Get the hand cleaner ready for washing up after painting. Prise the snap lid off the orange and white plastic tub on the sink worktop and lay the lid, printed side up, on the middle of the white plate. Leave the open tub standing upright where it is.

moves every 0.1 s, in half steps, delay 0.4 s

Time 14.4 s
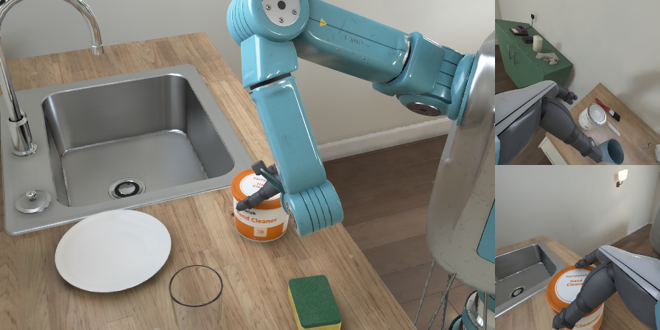C538 R510667448439564546557496582096t515486621i523596627m505612624e510584441 L598615319423548543528465589096t515512623i521394624m504394625e684642331

R495510492488500508500
R494510493486500508500
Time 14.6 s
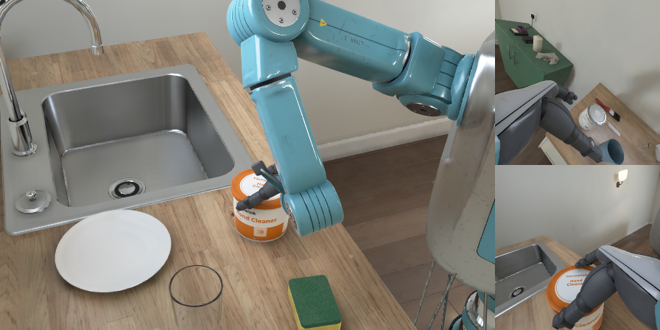C538 R510667448439564546557496582096t515487622i523596627m505612624e510584441 L598615319423548543528465589096t515512623i521394624m504394625e684642331

R492510493
R494510493487500506500
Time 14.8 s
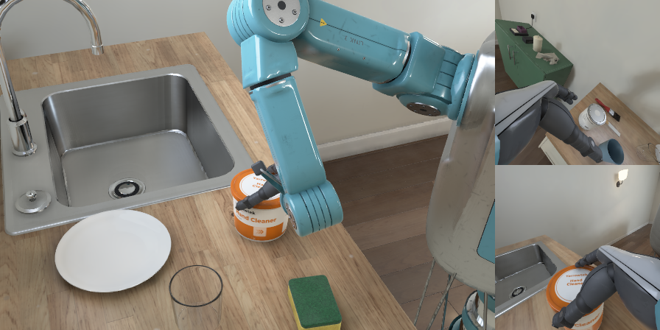C538 R510667447438564546557497582096t516487622i523596627m505612624e510584441 L598615319423548543528465589096t515512623i521394624m504394625e684642331

hold
hold
